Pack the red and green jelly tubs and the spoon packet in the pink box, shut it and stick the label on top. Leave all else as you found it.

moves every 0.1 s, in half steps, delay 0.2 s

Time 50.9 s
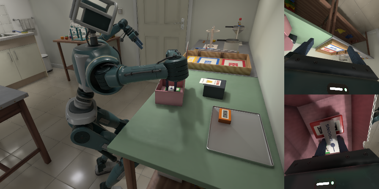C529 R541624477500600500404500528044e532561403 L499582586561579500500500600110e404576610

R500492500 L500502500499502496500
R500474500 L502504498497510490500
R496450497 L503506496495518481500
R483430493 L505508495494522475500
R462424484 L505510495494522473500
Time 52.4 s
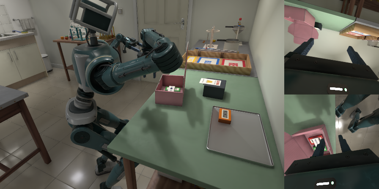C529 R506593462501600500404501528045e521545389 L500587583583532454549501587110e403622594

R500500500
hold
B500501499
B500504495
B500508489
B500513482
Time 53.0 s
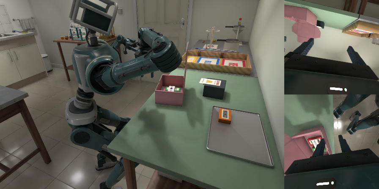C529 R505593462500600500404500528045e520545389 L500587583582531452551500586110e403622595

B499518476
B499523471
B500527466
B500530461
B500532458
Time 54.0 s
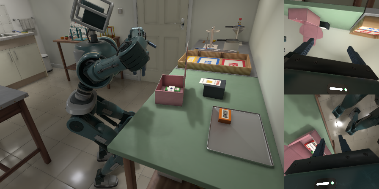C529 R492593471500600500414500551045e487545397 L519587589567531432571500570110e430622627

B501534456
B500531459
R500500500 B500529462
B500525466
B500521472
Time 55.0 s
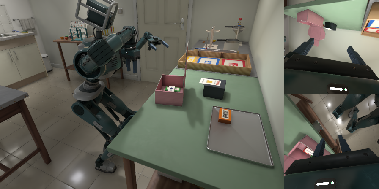C529 R483593483500600499430500572045e460545412 L538587590547531418587500550110e460622648

hold
hold
hold
R514494488502496500482 L508500485500504500460
R530488472502492498500 L517500466502510500460
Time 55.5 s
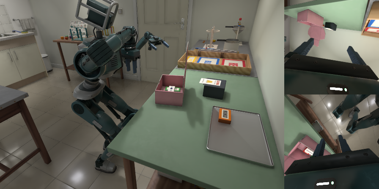C529 R483593483500600500430500572045e460545412 L539587590547531418587500550110e460622648

R549480454505490497500 L527500441502518500460
R563474444507486495500 L535498426502524500460
R569472439509484495500 L540498421502526502460
R570472437507484495500 L540498419502526502460e587460486
R567472439507484495500 L540498421504524501460e594482463
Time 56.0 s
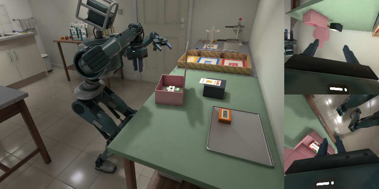C529 R497587470503600505423499563027e456551407 L547587574531533411594500533070e474611651

R567472439507484495500e498504498 L540498421506526501464
R570470437507484495500e506500503 L542498419510526501500
R572470438507482495500e513500506 L540496417512526500500
R572470438507482495500e521498511 L540494417516528500500
R572470438507484495500 L540494419518526499500
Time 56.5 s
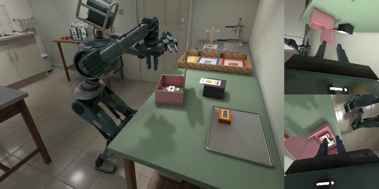C529 R516579453505599513414498550027e456553407 L558586551508540409600499508025e501608634

R574472436507484495500 L537494423518524499500
R576474438507482495500 L537496425520524499500
R576490446507482493500 L539496429521524497500
R579506455507482493500 L536494432521524497500
R565516469505486495500 L528494445516518498500
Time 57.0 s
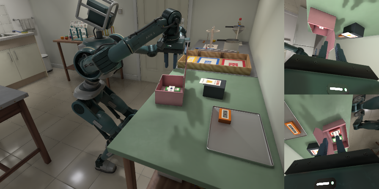C529 R536572436507597522407498535027e467552413 L569585530486556419598499483025e522594608

R544520486503490496500e531498525 L522496463512512500500
R525512497 L511500481506506499500
L503500492
hold
R500500500
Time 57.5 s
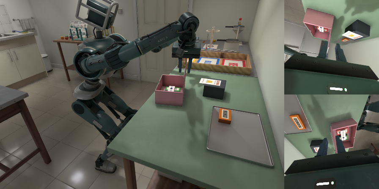C529 R547576431507597525404500528027e475552419 L573584521479564426596500472025e526583593

hold
hold
R503508507500500500490 L493506493500500502490
R505518511 L486514486
R506528511 L485520478
R506530511 L488524472
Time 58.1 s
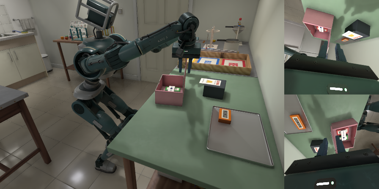C529 R547577432507597525404500528021e475553419 L572585520478564426596501472020e526585593

R505532511500498500500 L490526468502500500500
R503532508 L492526471
R501528506 L494522475
R501522506 L495518479
L495510489
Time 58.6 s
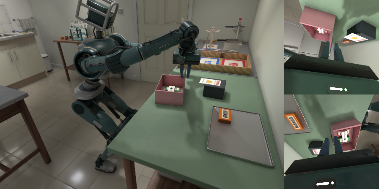C529 R549586435507597525404500527017e475558417 L569592512478565427596501472015e525590591

R500504502 L498504498
hold
hold
hold
R500500500500500500495 L500500500500500500495
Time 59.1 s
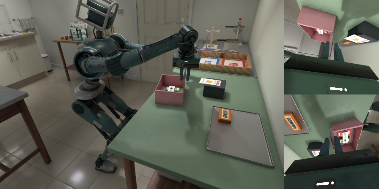C529 R549588435507597525404500527017e474558417 L569593510478564427596501472015e525591590

hold
L500500500500500500497
R500500500500500500497 L500500500500500500497
hold
R500500500500500500497 L500500500500500500497
hold
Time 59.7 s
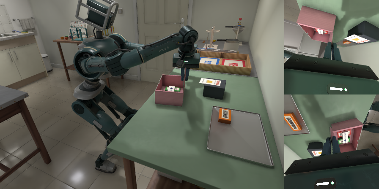C529 R549588435507597525404500527007e474558417 L569593510478564427596501472005e525591590

hold
R498500500500506500500 L498500500500494500500
R494500501500516500500 L494500501500484500500
R489500505500526500500 L490500501500474498505
R485500506500532500500 L486500502500468498500
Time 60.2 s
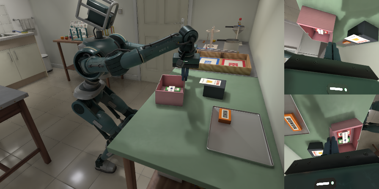C529 R548588435508597525405500531002e473559416 L568593510481565426597501476002e525593593

R485500506500534500500e472494482 L484498500500466500500e487520547
R487500506500536500500 L484498500500466500500
R487500508500536500500 L482498497500464500500
R486500510500536500500 L482500497500464500500
R488500510500536500500 L484500496500466500500
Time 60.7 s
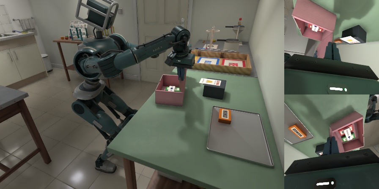C529 R545588437516597521419500559002e466558411 L564593510505564424600500507002e522598604

R490500513500536502500 L484500496500466500500
R490500513500536502500 L483500493500464500500
R490500513500536500500 L483498492500464500500
R492500513500536500500 L485498490500466500500
R494500515500536500500 L485500490500466502500
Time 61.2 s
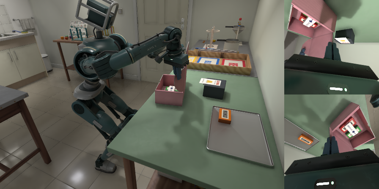C529 R542588440522596515443500582002e462558409 L559593509531564430591500541002e520600607

R494500515500536500500e496486501 L485500490500466502500
R494500515500534500500 L486500488500466500500
R493500517500534500500 L486500486500466500500
R495500518500536500500 L488500486500466500500
R497500518498536498500 L488500486498466498500
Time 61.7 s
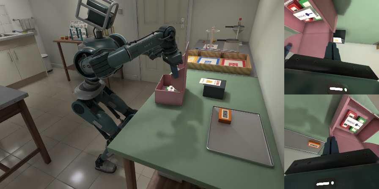C529 R540588444526596507474500597002e461555409 L556593507553564444572500569002e522599600

R497502518499534496500 L488502486498466498500
R495504518499534494500 L486504484499466496500
R495504518499534492500 L486504484497468493500
R493506519500532488500 L486506486495468491500
R491508519498530486500 L486508486494470487500
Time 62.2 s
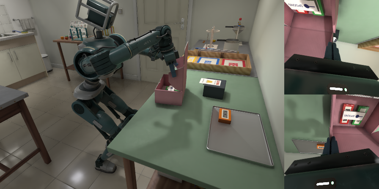C529 R538588449530595497509501600002e462554410 L552594503571561465545499589002e524598587

R490512517497526479500e487496494 L484512488492474483500
R486518514496520473500e479500489 L483516492491482477500
R482522512494512469500 L484518496490490472500
R480526509490504468500 L486522498492496469500e497514510
R481530507488498468500 L488524502493500467500e497512518
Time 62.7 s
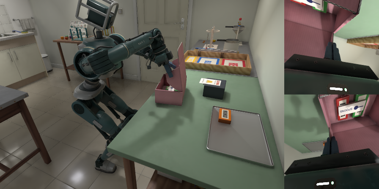C529 R535591453546588485533499594002e458554407 L548597501587544480522502598002e522601579

R481532503488494468500 L489524505495504467500
R484532502490494472500 L490522503498508469500
R486528502491494478500 L492520503499508476500
R490522503492494487500 L494516501500504484500
R496514501497496495500
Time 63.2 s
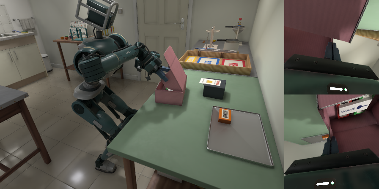C529 R530597454571568479531498595002e451561403 L545603502596513475524503597002e521605585

L500502498502502500500
L500502498
hold
hold
R498504500499500504540
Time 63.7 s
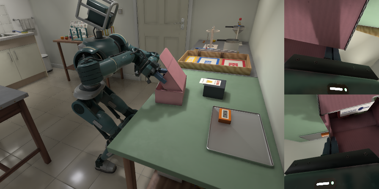C529 R529598454575563478529498596002e450562402 L545604503596507474526502597002e521606586

R498500500499500504540
R500496500500498502540
R498494500500500500540
R484486502500500500540
R471476506498498502534
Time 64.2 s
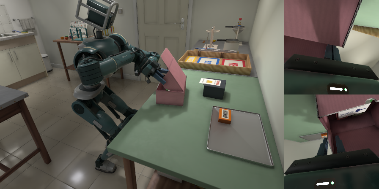C529 R529598454574564478529499596035e450561402 L544604502596509474526502596002e521605586

R470468496495488507500
R474468482492478513500
R482474473492472517500
R488478470489470519500
R492480469487468518500
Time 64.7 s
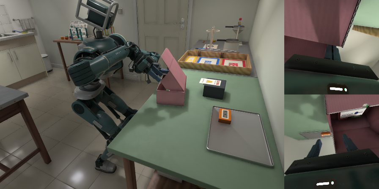C529 R522591452571569485515506599069e440561399 L545604502596509474526502596002e521605586

R494480469487468518500
R498480471489470519500
R503478476488470516500e494488501
R509476481488468516500
R514474486487468518500
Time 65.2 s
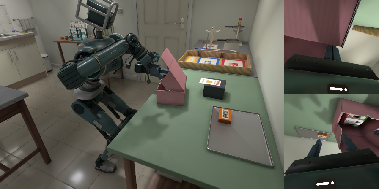C529 R521585444561579496483517597069e433562398 L545604502596509474526501597002e521605586

R520472489487468518500
R523470491487470518500
R529468496487470518500
R534466503488470516500
R537466507488468516500
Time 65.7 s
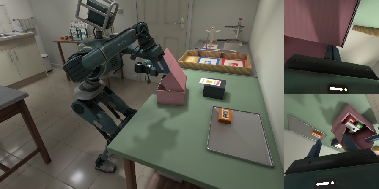C529 R526577441546589503452522585069e443555402 L545604502596509474526501597002e521605586

R538468514487468518500
R537472522487470518500
R536476527488470516500
R535480537490470517500e559466551
R533486549490470517500
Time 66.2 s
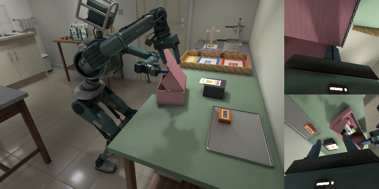C529 R537568446529596503426520564069e460546412 L545604502596509474526501597002e521605586

R531492565488470516500
R530500575488470516500
R525504582490472517500
R518506583492476515500e550484572
R507508578495484509500
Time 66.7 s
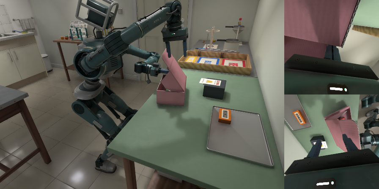C529 R545567464512599499408511538069e478540430 L545604502596509474526501597002e521605586

R494514570497494506500
R480524558501498508500
R471536546505500511500
R469550532506500513500
R473564516506500517500e506526487
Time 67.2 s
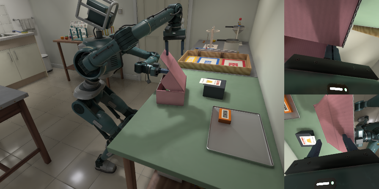C529 R542572481502600498405503531069e484539439 L545605503596509474526503597002e521606586

R487574506508502517500e510532487
R502574500508502515500
R513568496506500513500
R521560493503500510500
R525546492
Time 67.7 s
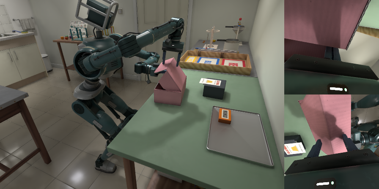C529 R540589483487599504406486530069e488548438 L545605502596508474526503596002e521606586

R523534491500502500500
R515522494
R507514495
hold
hold
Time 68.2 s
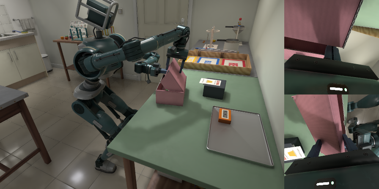C529 R544595482484599504406484530069e491552440 L545605502596510474526502597002e521606586

hold
L500496498500500498514
hold
L500500500
hold
L489502505
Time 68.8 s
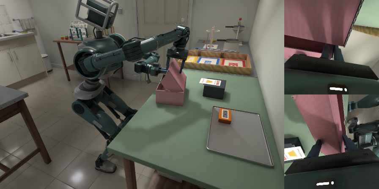C529 R544595482485599504406484530069e491552440 L545604502596509474526502597016e521605586

L471502508
L462498525e499502506
L469492550e502494531
L492486572e501488563
L522484584e496482596
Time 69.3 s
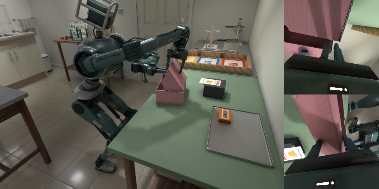C529 R544595482485599504406484530069e491552440 L538603508596509474526501596016e521606589

R500508498499500496500 L535484580e490480600
R496514499498500488500 L530488559e489480577
R492520499495502479500 L517494535e491486545
R492522499494502475500
R490524501492502473500e474490468 L502500502
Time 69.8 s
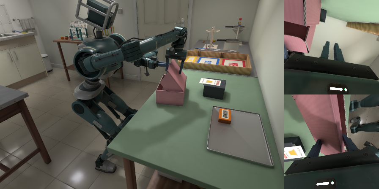C529 R543597482494600502405494531069e488551436 L544600526596509474526501597016e519601610

R490524501492500473500
R492524501492500475500
R494526501492500475500
R492526499493500477500
R492526499494500483500
